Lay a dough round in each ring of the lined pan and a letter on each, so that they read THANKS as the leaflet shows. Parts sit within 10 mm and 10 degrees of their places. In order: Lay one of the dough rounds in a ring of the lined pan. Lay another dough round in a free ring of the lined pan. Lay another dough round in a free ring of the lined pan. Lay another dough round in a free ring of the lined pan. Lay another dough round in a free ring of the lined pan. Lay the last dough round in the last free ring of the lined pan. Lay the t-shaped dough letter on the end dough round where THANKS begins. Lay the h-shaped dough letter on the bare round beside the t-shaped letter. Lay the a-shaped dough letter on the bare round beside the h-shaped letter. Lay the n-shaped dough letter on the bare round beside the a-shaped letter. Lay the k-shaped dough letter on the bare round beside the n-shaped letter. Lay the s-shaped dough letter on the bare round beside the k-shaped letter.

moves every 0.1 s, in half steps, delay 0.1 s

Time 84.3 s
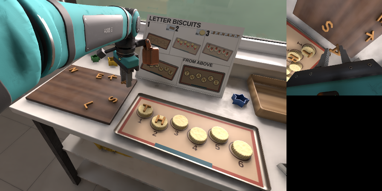C540 R486593379499600500444500583032

hold
hold
R514490488
R531484475500498500500
R554480459500496500500
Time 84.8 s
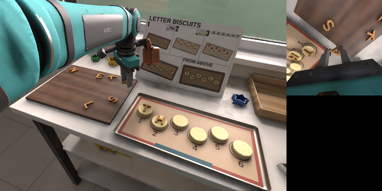C540 R487593379500600500443500582032

R571482445500492500500
R587486434500492500500
R599490423500492500500
R607492417500492500500
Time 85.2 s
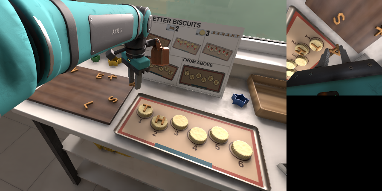C540 R497590372500600500441500581032

R610494414500492500500
R610498416501492498500
R609502418499492497500
R604506420499492497500
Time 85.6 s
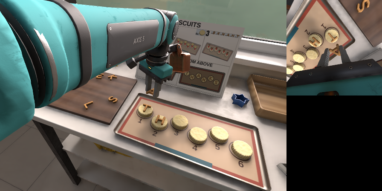C540 R513590359499600500437499578032

R596510424499492497500
R586518431499492497500
R576526441499492497500
R559536454500492500500
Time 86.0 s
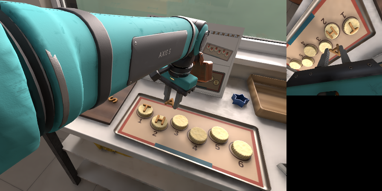C540 R527591349499600500435499576032

R542546468500494500500
R523550480
R510548489
R502540494
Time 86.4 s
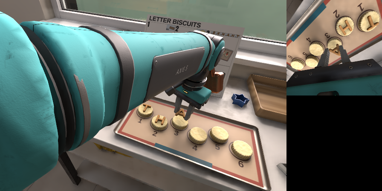C540 R537598341499600500432499573032

R499532497500500500514
R498518499501500498513
hold
hold
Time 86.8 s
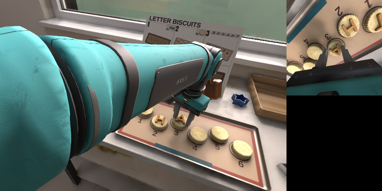C540 R538604341499600500431500573045

hold
R499498497
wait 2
R498476499
R493454502
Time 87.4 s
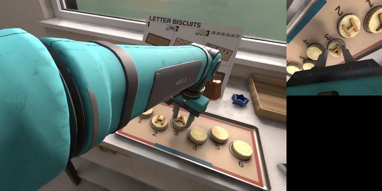C540 R538604341500600500431500573045

R477432513
R453424529
R422432550500498500500
R399448566
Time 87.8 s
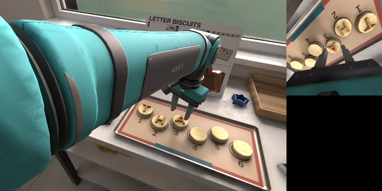C540 R534595343500600500431500573045

R383468575
R375482579
R373490580
R370496582499498502500
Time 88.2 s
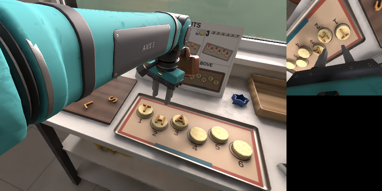C540 R517590355501600500431501572045

R370498582
R370498582501498503500
R372498582
R372498582
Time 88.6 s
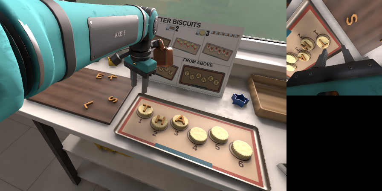C540 R497589368500600499430501571045

R372500582501498503500
R372500582
R372498582
R372500582500498500500
